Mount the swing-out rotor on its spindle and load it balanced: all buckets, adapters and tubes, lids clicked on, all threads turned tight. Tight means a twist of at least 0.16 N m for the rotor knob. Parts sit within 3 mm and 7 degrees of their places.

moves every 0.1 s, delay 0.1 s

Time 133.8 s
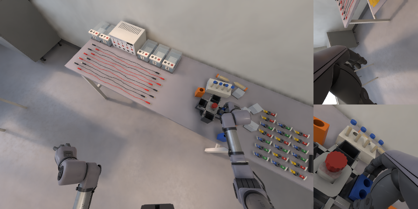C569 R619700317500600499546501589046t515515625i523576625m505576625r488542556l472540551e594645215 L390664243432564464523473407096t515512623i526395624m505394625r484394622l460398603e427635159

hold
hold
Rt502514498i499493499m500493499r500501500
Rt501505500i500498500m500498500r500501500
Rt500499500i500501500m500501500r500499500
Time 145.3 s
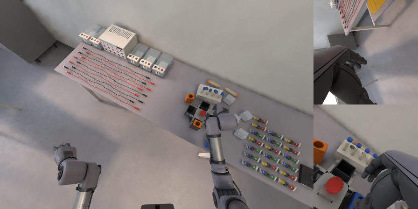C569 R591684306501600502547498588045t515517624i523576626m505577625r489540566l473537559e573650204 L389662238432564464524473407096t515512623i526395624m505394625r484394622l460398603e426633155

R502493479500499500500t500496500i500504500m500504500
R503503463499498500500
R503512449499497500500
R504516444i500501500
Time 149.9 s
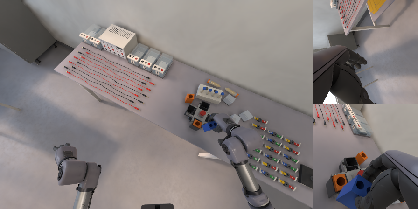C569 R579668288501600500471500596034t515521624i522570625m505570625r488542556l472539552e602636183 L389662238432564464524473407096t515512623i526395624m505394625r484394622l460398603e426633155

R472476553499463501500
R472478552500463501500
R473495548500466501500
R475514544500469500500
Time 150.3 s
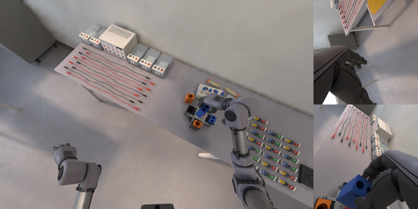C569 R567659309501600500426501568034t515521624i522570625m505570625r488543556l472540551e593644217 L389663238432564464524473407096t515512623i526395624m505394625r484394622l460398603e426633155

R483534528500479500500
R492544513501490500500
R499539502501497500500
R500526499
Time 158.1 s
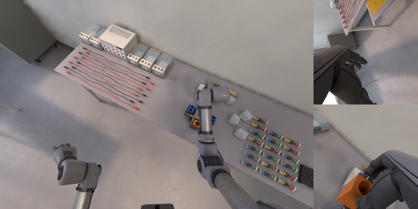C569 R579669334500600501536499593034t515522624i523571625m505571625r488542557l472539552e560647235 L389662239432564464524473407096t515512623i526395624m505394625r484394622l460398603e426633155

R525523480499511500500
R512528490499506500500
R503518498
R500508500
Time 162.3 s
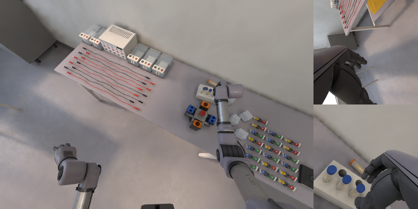C569 R607686349500600500535500594036t515522624i523573625m505573625r489540566l473537559e579640245 L389663239432564464524473407096t515512623i526395624m505394625r484394622l460398603e426633154

R506499506t500508498i500496499m500496499r500500499l500501499
R502500502t500501500i500500501m500499500r500501500l500500501
R500500500t501505500i500497500m500497500r500501499l500500499
Rt500495501i500501501m500501501r500500501l500500501
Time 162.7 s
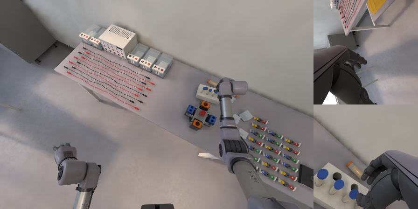C569 R610685352500600500533500594029t515526624i523571625m505571625r489540565l473537559e581636250 L389663238432564464524473407096t515512623i526395624m505394625r484394622l460398603e426633155

hold
Ri500501500
hold
R500501499
hold
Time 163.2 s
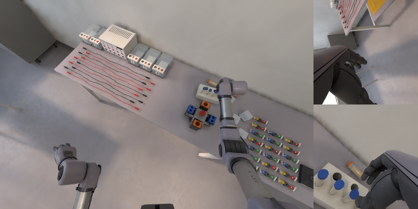C569 R610685352500600500533500594034t515522624i523571625m505571625r489540566l473538560e581636250 L389662238432564464524473407096t515512623i526395624m505394625r484394622l460398603e426633155

hold
R500499500
hold
R500503500
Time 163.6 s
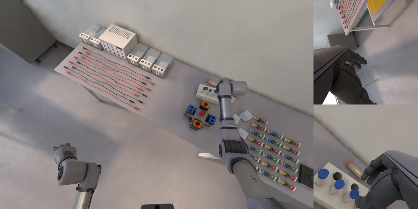C569 R610685351500600500533500594034t515522624i523571625m505571625r489540566l473538560e581637250 L389663238432564464524473407096t515512623i526395624m505394625r484394622l460398603e426633155

R500508500
R499515500
R500521500
R500522500
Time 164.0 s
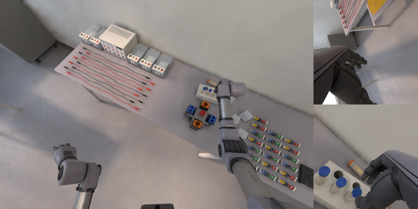C569 R609690351500600500533500594034t515522624i523571625m505571625r489540566l473538560e581637250 L389663238432564464524473407096t515512623i526395624m505394625r484394622l460398603e426633155

R500518500
R500511500t500504500i500497500m500496500
R500505500t500505500i500495500m500495500
Rt500505500m500495500
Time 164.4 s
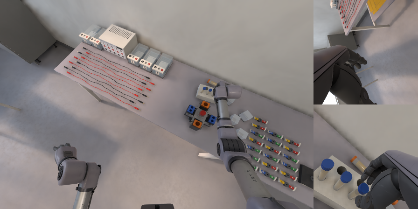C569 R610696351500600500533500594030t515524624i522569625m505569625r489540566l473538560e579636251 L389662238432564464524473407096t515512623i526395624m505394625r484394622l460398603e426633155

Rt500504500i500495500m500495500
Rt500504500i500495500m500495500
Rt500504500i500495500m500495500
Rt500504500i500495500m500494500
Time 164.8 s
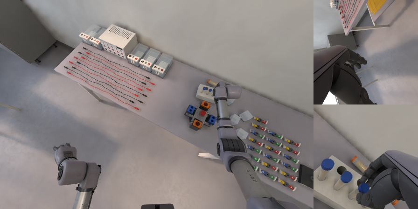C569 R610696351500600500533500594018t515529624i522563625m505563626r489540566l473538560e579636251 L389663238432564464524473407096t515512623i526395624m505394625r484394622l460398603e426633155

Rt500499500i499494500m500499500
Rt500505499i500498499m500498499r500500499l500500499
Rt501511496i500497498m500496497r500500497l500500498
Rt501514496i500497498m500495497l500500497
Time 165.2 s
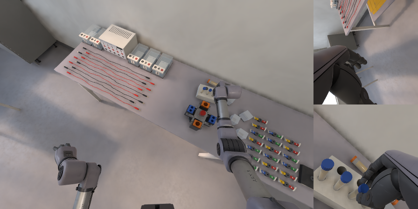C569 R610696351500600500533500594016t515529625i522561626m505561626r489540566l473538559e579636251 L389663238432564464524473407096t515512623i526395624m505394625r484394622l460398603e426633155

Rt501510497m500496498r500500497
R500496501t501509498i500495499m500495498r500500497l500500498
R500489501r500500497l500500498
R500476500i500494498r500500497l500500498
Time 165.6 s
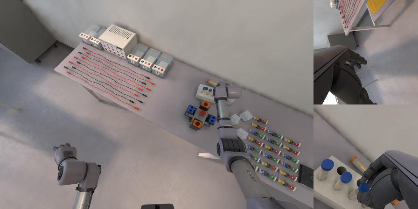C569 R609695351500600500533500594015t515531624i522561625m505561625r489540561l473538556e579636251 L389662238432564464524473407096t515512623i526395624m505394625r484394622l460398603e426633155

R500462499t501510497r500501497l500500498
R499452494t501511497m500494498l500501498
R495447485500499500500t501512497r500501498l500501498
R491456469500498500500t501514496i499493498m500493497r500501498l500501498
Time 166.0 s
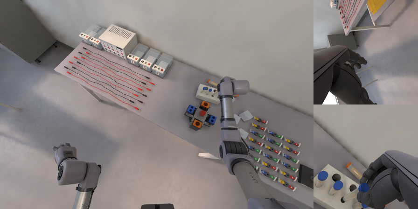C569 R609679350500600501533499594015t515531624i522561625m505561625r488541558l473538553e582637248 L389663239432564464524473407096t515512623i526395624m505394625r484394622l460398603e426633155

R486472453500497501500l500501498
R484485442500496501500r500501499
R482489439500496502500r500501499l500501499
R482489438500496502500
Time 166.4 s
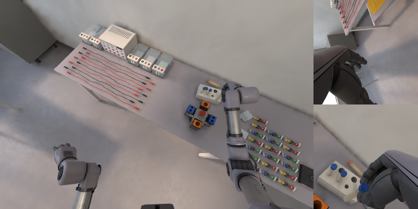C569 R604667331500600502529498596014t515531624i522561625m505561625r488542556l472539551e589642232 L389662238432564463524473407096t515512623i526395624m505394625r484394622l460398603e426633155

R482490439500496502500
R483492442500496501500
R484496445500497501500
R488502459499497501500
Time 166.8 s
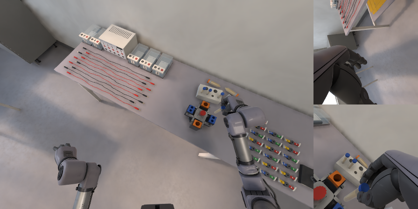C569 R596663306499600503524497597014t515531624i522561625m505561625r488543556l472540551e599641206 L389663238432564463524473407096t515512623i526395624m505394625r484394622l460398603e426633155

R493510477
R497512492
R499507498500500501500
R500502500
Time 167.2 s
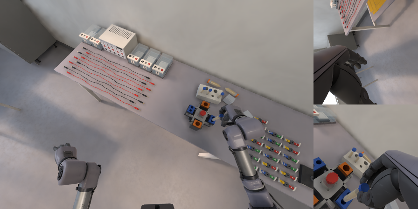C569 R594667298498600502522498598014t515531624i522561625m505561625r488543556l472540551e601639194 L389662239432564464524473407096t515512623i526395624m505394625r484394622l460398603e426633155

hold
hold
R500505500499500499500
R501510501499500498500
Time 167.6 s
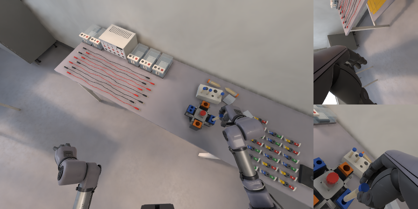C569 R594667298497600502522498598014t515531624i522561625m505561625r488543556l472540551e601639194 L389662238432564464524473407096t515512623i526395624m505394625r484394622l460398603e426633155

R500514501499500498500
R499516500
R500518500
R500521500
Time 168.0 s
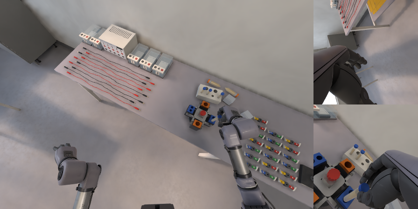C569 R594673298500600501522499598014t515531624i522561625m505561625r488543556l472540551e596642194 L389663238432564464524473407096t515512623i526395624m505394625r484394622l460398603e426633155

R500526500
R500530499
R500530499
R500524500
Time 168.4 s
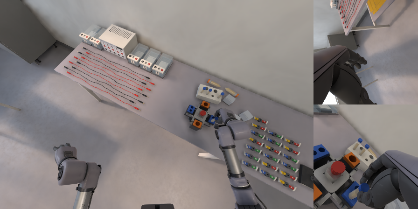C569 R594684298500600501522499598014t515531624i522561625m505561625r488543556l472540551e591644192 L389662238432564464524473407096t515512623i526395624m505394625r484394622l460398603e426633155

R500518500
R500512500
R500507500
hold
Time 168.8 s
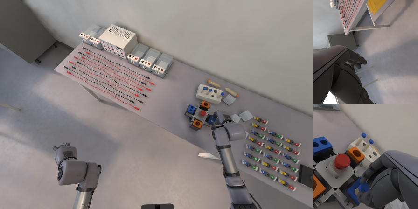C569 R594691298500600501522499598014t515531624i522561625m505561625r488543556l472540551e587645192 L389663238432564464524473407096t515512623i526395624m505394625r484394622l460398603e426633155

hold
Rt503514496m500494498
Rt502510497i500495498m500495498
Rt500503499i500498499m500498499
Rt499500500i500501500m500501500
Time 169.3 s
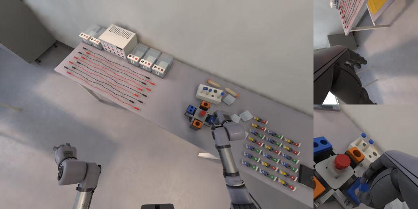C569 R594691298500600501522499598014t515531624i522561625m505561625r488543556l472540551e587645192 L389663239432564464524473407096t515512623i526395624m505394625r484394622l460398603e426633155

Rt499500500
Rt500499500i500501500m500501500
Ri500501500m500501500
Rt500497500i500503500m500503500
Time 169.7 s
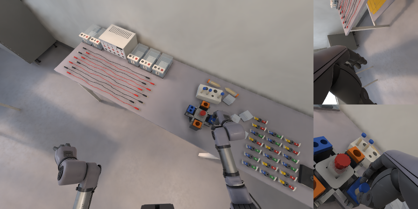C569 R594691298500600501522499598018t515529624i522562625m505562625r488543556l472540551e587645192 L389663238432564464524473407096t515512623i526395624m505394625r484394622l460398603e426633155

Rt500496500i500504500m500504500
Rt500497500i500504500m500504500r500499502l500499501
Rt500499500i500503500m500503500r500499505l500499504
R500498500r500497506l500499504
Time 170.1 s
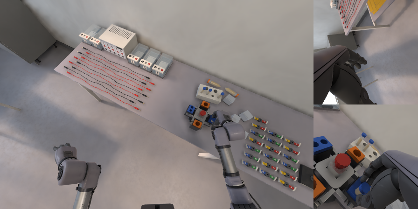C569 R594691298500600501522499598026t515525624i522566625m505567625r488542557l472539552e587645192 L389662238432564464524473407096t515512623i526395624m505394625r484394622l460398603e426633155

R500491501r500498506l500499505
R501484506r500499505l500499504
R503482524500499500500r500500504l500499504
R504485544500497500500t500498500i500502500m500502500
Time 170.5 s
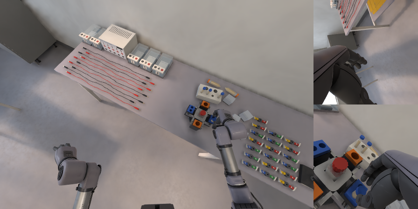C569 R594687300500600501522499598027t515526624i522568625m505568625r489540564l473538558e588645193 L389663238432564464524473407096t515512623i526395624m505394625r484394622l460398603e426633155

R505491561500495500500t500497500i500504500m500504500
R506498566499495500500
R506502568500495500500
R506502568500495499500
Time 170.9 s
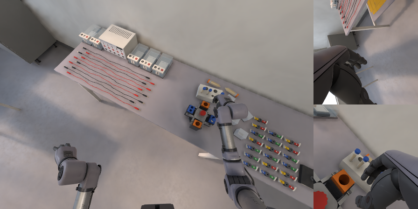C569 R596684324499600500516500599033t515523624i523571625m505571625r489540566l473538559e586646216 L389662239432564464524473407096t515512623i526395624m505394625r484394622l460398603e426633155

R506502567500495499500
R506502561500495500500
R505502545
R503502528501498499500
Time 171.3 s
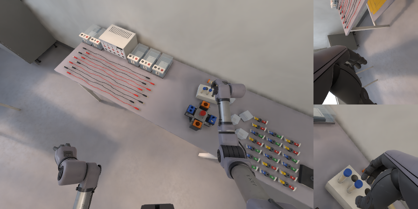C569 R599685350499600499508501600034t515523624i523571625m505572625r489540566l473538559e580640245 L389662239432564464524473407096t515512623i526395624m505394625r484394622l460398603e426633154

R501502512
hold
hold
hold
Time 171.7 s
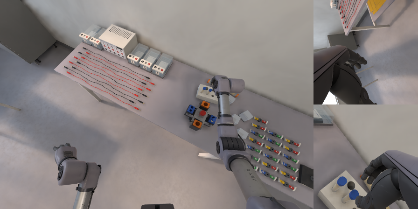C569 R599685355500600500507500600034t515523624i523571625m505572625r489540566l473538559e579635253 L389663238432564464524473407096t515512623i526395624m505394625r484394622l460398603e426633155

R500506500
R500512500
R500520499
R500524499
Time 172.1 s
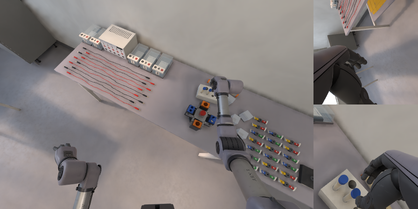C569 R599688355500600500507500600034t515523624i523571625m505572625r489540566l473538559e578636253 L389663238432564464524473407096t515512623i526395624m505394625r484394622l460398603e426633155

R499522499
R499515500t500502500i500499500m500498500
R500507500t500505500i500496500m500495500
hold
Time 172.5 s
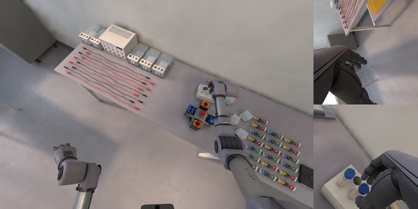C569 R599697355500600500507500600032t515524624i523571625m505571625r489540566l473538559e577635254 L389662239432564464524473407096t515512623i526395624m505394625r484394622l460398603e426633155

Rt500504500i500496500m500495500
Rt500504500i500496500m500495500
Rt500504500i500496500m500495500
Rt500504500i500496500m500495500
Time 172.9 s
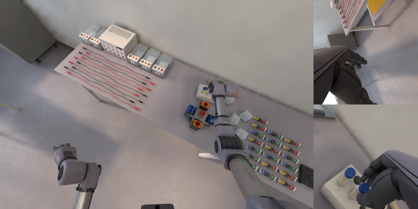C569 R599697355500600500507500600020t515529624i522565625m505564625r489540566l473538559e577635254 L389663238432564464524473407096t515512623i526395624m505394625r484394622l460398603e426633155

Rt500504500i500496500m500495500
Rt500499500i500496500m500500499
Ri500495500m500501499
Rt501507498i500499499m500496498
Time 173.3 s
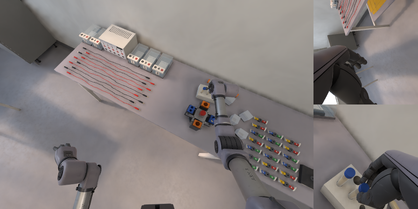C569 R599697355500600500507500600017t514529625i522562625m505562625r489540566l473538559e577635254 L389663238432564464524473407096t515512623i526395624m505394625r484394622l460398603e426633155

Rt502514497i500498499m500493499r500500497l500500498
R500499500t501511497i500499499m500495499
R500493500t501510497i500496499m500494498r500500497l500500497
R500484500r500500497
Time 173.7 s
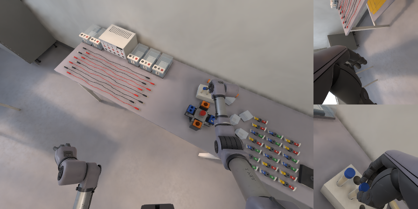C569 R599696355500600500507500600015t515532624i522562625m505561626r489540563l473538558e577635254 L389663238432564464524473407096t515512623i526395624m505394625r484394622l460398603e426633155

R501467500l500500498
R499452499r500500497l500500498
R492446493499498501500t500511497m500493497r500501497l500500498
R483448484499496501500t500512497i500495498l500501498
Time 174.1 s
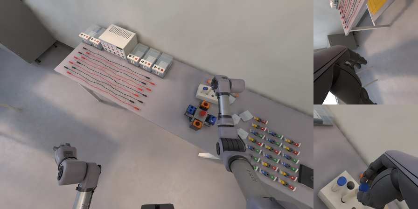C569 R599681354500600501507499600015t515531624i522562625m505561625r489540560l473538555e579636252 L389663239432564464524473407096t515512623i526395624m505394625r484394622l460398603e426633155

R471460471500492501500t500513496i500494498m500492497r500501498l500501498
R461477462500490501500t501514496r500501498l500501498
R454485456499488501500l500501498
R453487455499488502500m500491496r500501499
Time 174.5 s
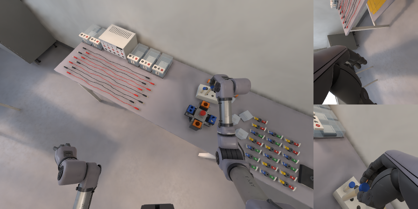C569 R586667342499600501496499600014t515532624i522561625m505561625r488542557l473539552e579641243 L389663238432564463524473407096t515512623i526395624m505394625r484394622l460398603e426633155

R453487455499488502500r500501499l500501499
R454490456499488502500
R457497459500489502500
R465506467500490501500
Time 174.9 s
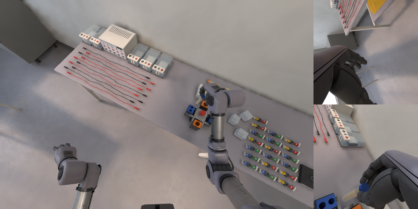C569 R567662324498600501480499598014t515532624i522561625m505561625r488543556l472540551e569648229 L389662238432564463524473407096t515512623i526395624m505394625r484394622l460398603e426633155

R478513479499494501500
R490516492
R498511499
hold
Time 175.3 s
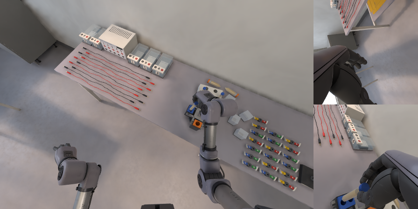C569 R559667316497600500473499596014t515532624i522561625m505561625r488543556l472540551e559650221 L389663239432564464524473407096t515512623i526395624m505394625r484394622l460398603e426633155

R500500500500499500500
R500500500
hold
hold
R500502499502500497500
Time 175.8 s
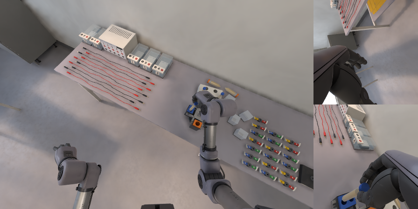C569 R559667316497600500472499596014t515532624i522561625m505561625r488543556l472540551e560650220 L389663238432564464524473407096t515512623i526395624m505394625r484394622l460398603e426633155

R500505498503500494500
R499510498503500495500
R499515499
R500518500
